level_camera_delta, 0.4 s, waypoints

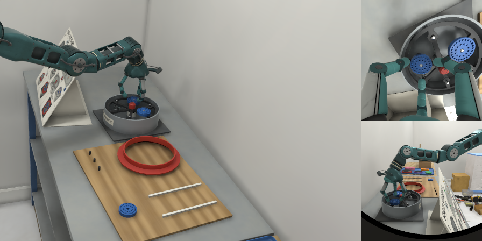R -82 842 1677, 0 100 0, -41 0 -91, 59, tips 0 -39 152, 32 19 152, -33 19 152. Base. Camera 945, 7 49 87, 99 -13 0

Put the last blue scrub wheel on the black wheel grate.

R504458443500508500506t500498500i503502500m497502500 B500500500
